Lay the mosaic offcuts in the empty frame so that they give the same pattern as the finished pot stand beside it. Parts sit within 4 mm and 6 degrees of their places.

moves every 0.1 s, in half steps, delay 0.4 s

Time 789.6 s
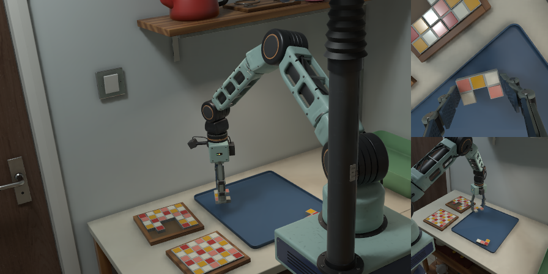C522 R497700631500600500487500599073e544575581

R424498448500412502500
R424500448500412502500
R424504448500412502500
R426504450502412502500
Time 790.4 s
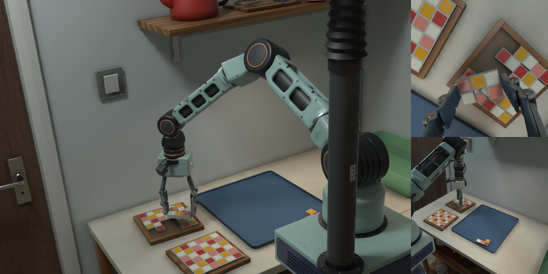C522 R462701608500600500400500503073e530583580

R485514490500482502500
R495510495
R500506500500500500500
hold
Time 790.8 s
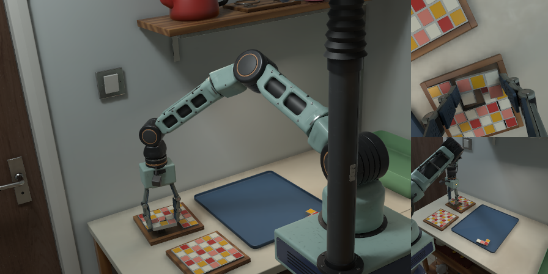C522 R452704601500600500407500463073e525590580

hold
hold
R502502500500498500500
R504506503
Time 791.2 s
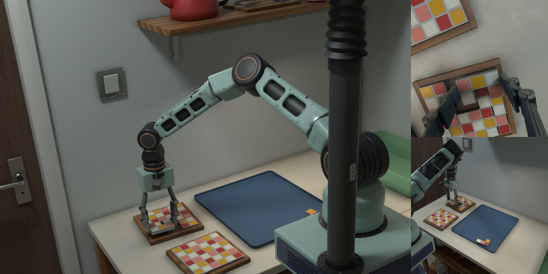C522 R451705601500600500408500460073e524591580

R502510502
R500510500
R500512500
R500514500
R500512500
R500508500
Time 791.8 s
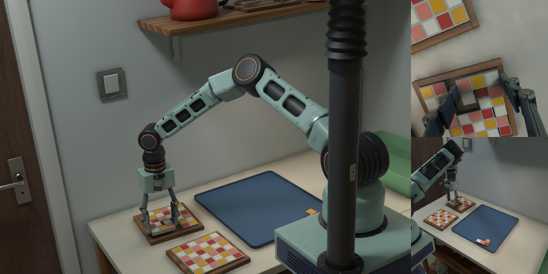C522 R451707601500600500409500460073e524592580

hold
hold
R500500500500500500510
R500500500500500500506
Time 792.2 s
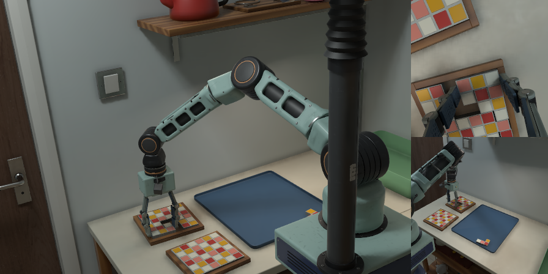C522 R451709601500600500409500460073e523594580

hold
hold
R500496500
R500482500
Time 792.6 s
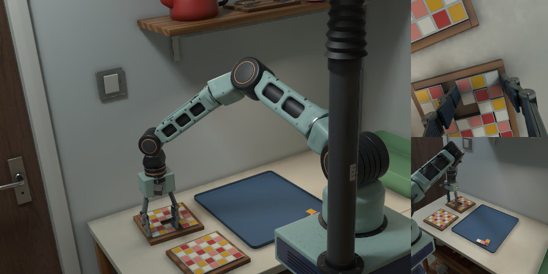C522 R451710601500600500409500460078e523594580

R504470501500502500500
R520470501500514500500
R540476501500530500507
R566480503498548500500
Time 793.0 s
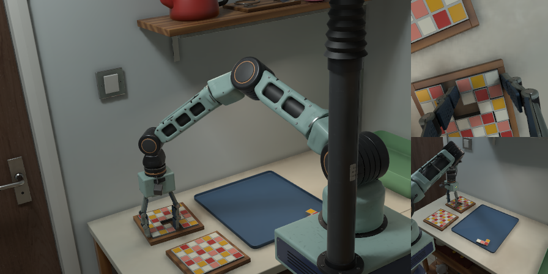C522 R451708601500600500409500460079e523593580

R588484504498564500500
R604488506498574498500
R608492504498580498500
R612498505498582498500
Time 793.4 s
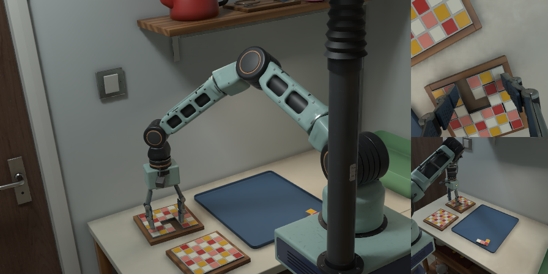C522 R457703601500600501403500474082e527587580

R614500505498582498500
R612500507498582500500
R614500507498584498500
R614500507498582498500
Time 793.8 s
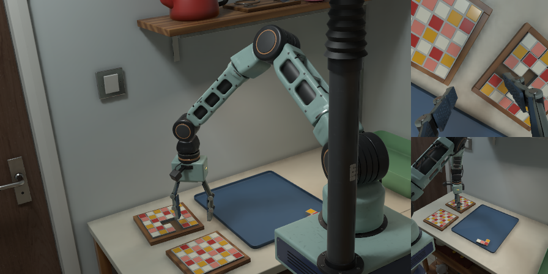C522 R483701602500600500407500538086e541570576

R612500505500582498500
R612500505500582498500
R612500505498582498500
R612500507498582500500
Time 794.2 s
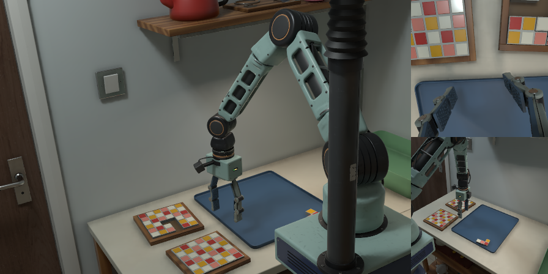C522 R505701603500600500440500580086e548563573

R614500507498582500500
R612502507498580498500
R610504506500580498500
R602508505500574498500
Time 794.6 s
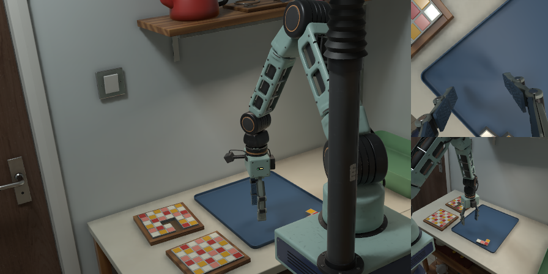C522 R529701604500600500499500600086e556556569

R590510504500564500500
R566514503500548500500
R546516502500532498500
R522514501498516498500
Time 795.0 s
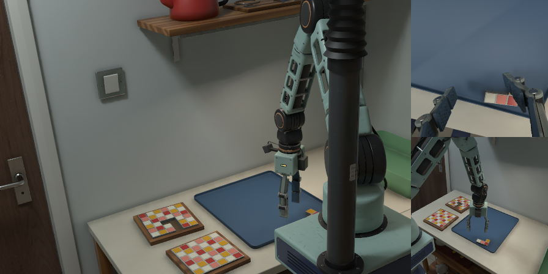C522 R553701606500600500556500583086e565554567

R508510501
hold
hold
hold
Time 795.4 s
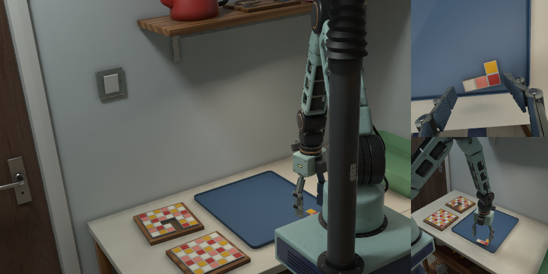C522 R566704606500600500580500560086e570555569

R498512502
R498524502500498500500
R498524500
R500516500
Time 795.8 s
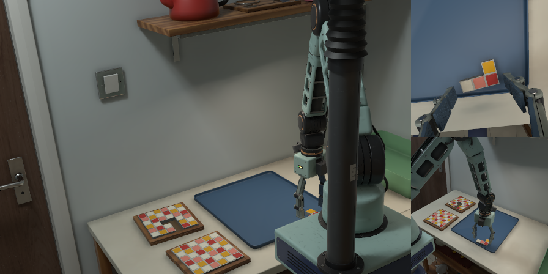C522 R566705606500600500580500560086e570556570

R500508500
R500506500
hold
hold
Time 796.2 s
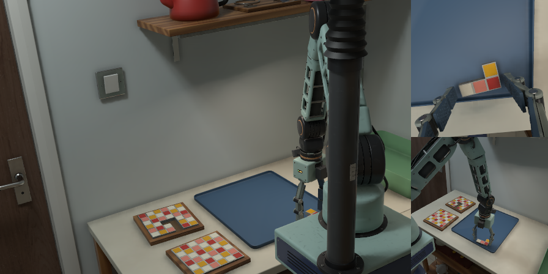C522 R566709606500600500580500561086e570558572

R500498500502500500477
hold
R500500500500500500500
hold
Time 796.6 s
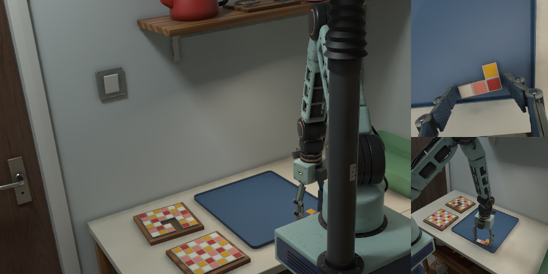C522 R566710606500600500580500561086e570559573

hold
hold
R500498500500500500490
R500486500
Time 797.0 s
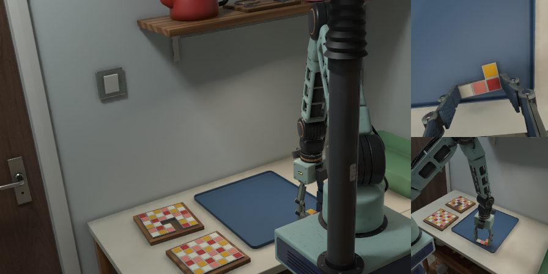C522 R566710606500600500580500561073e570559573

R496470499500498500500
R482464500500494500500
R464468501500486500500
R439476502498478500500
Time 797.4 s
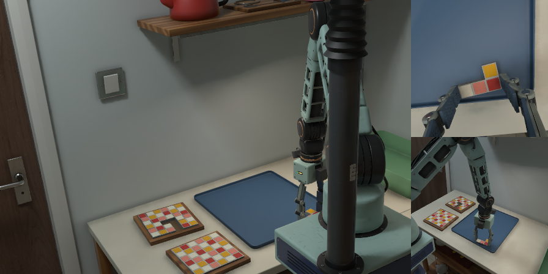C522 R566709606500600501580500561073e570558572

R421480502498472500500
R407486504500466500500
R397490503502462500500
R395496502500462500500
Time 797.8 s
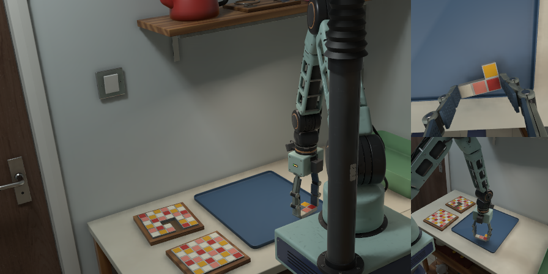C522 R561703606500600501575500566073e568554568

R397500503500464502500
R397500505500464502500
R395500502500462502500
R397500503502462502500
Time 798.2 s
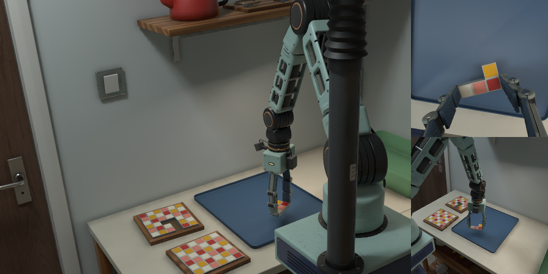C522 R540700607501600500555499583073e559554567

R397500503502462502500
R397500503500462500500
R397500503500464500500
R397500503502464502500
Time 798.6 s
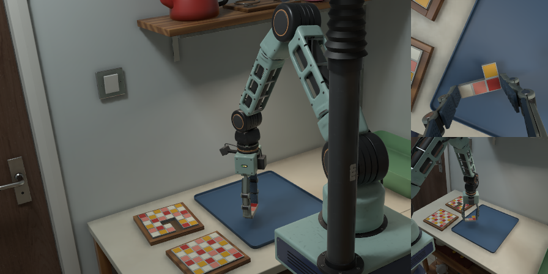C522 R517700608500600500530500595073e549557568

R397500503502462502500
R395502502500462502500
R399506505500464500500
R409508504502468502500
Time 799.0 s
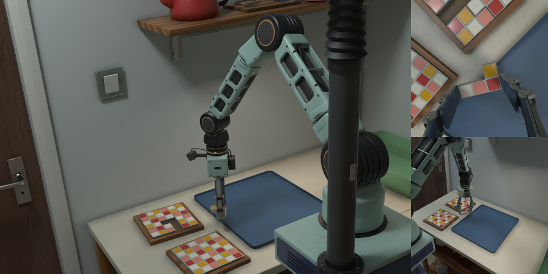C522 R492700609500600500499500600073e537565570

R421512502502472502500
R439514500502478502500
R458516500502484500500
R480514501
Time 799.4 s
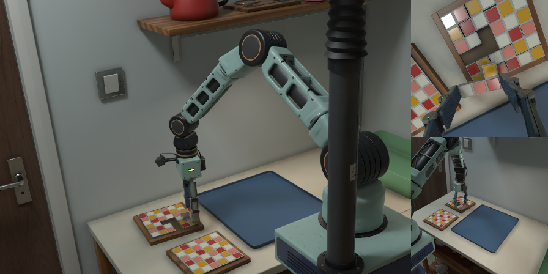C522 R470701610500600500472500596073e527575573

R494510501500498502500
hold
hold
R500500500
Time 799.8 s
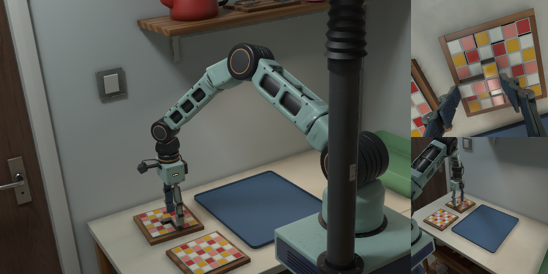C522 R461704610501600501460500592073e521582573

hold
hold
R498504498500498500500
R496508497
R498510498
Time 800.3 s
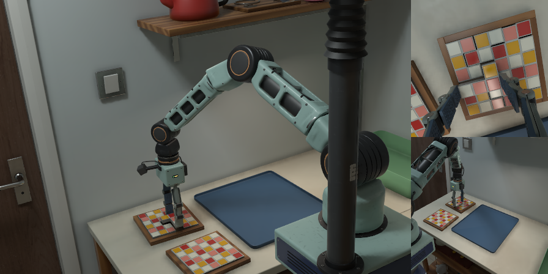C522 R461705610500600500460500592073e521582574

R500508500
R500508500
R500508500
R500506500
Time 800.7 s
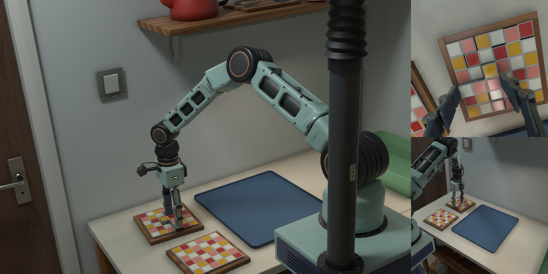C522 R460706610500600500459500591073e521583574

R500504500
hold
hold
R502502500498500498510
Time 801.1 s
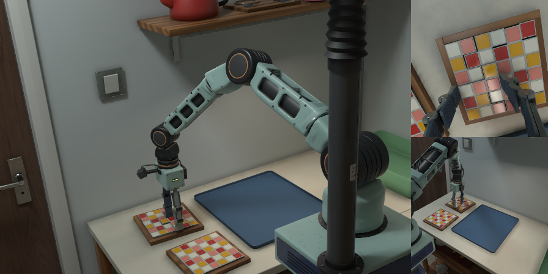C522 R460708610500600500459500591073e520584574

R502502500498500498506
R500504500500500500500
hold
R500492500
R500476500
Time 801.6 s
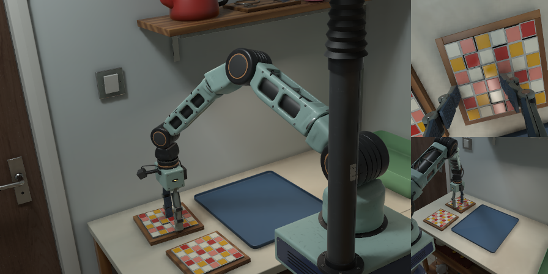C522 R460708609500600500459500591077e520585574

R502456500498500500540
R506442499498500500540
R512432500500500500540
R520428499500498500540
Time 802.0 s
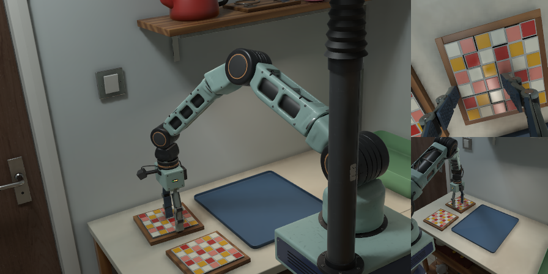C522 R460707610500600501459499591079e521583574

R529428498500500500538
R533438498
R529454498
R522470499
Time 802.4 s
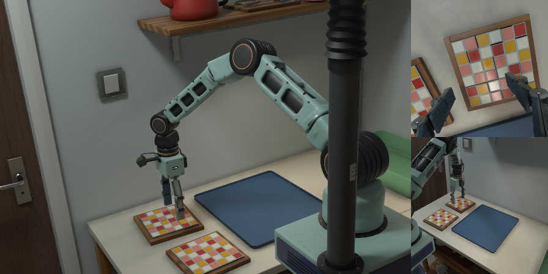C522 R462694609500600500459499591107e526574571

R514484500
R508494499
R502500500
hold
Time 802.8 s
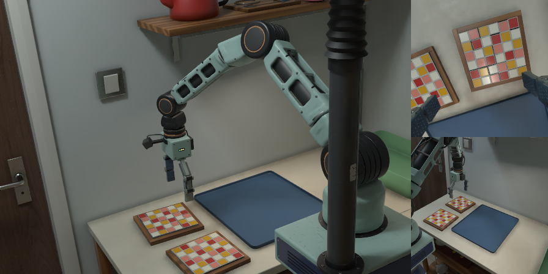C522 R468683609499600501460499592138e531566568

hold
hold
hold
hold
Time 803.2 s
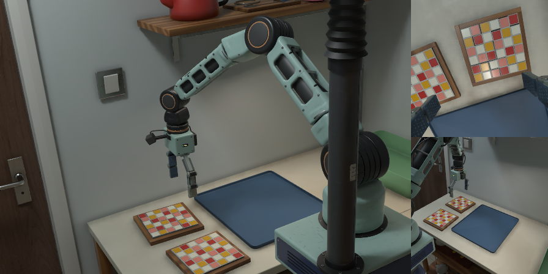C522 R470681609500600500460500592138e533565568

hold
hold
hold
hold
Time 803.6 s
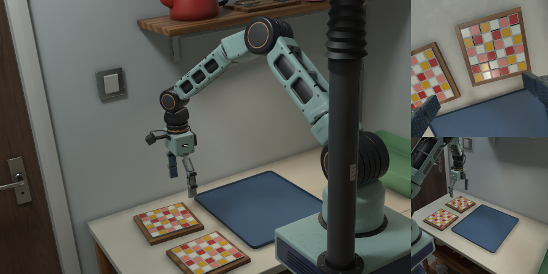C522 R470681609500600500460500592138e532565568

hold
hold
hold
hold
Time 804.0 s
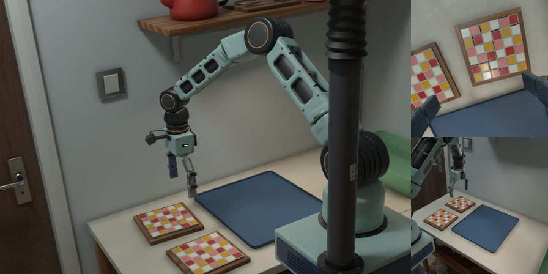C522 R470681609500600500460500592138e532565568

done
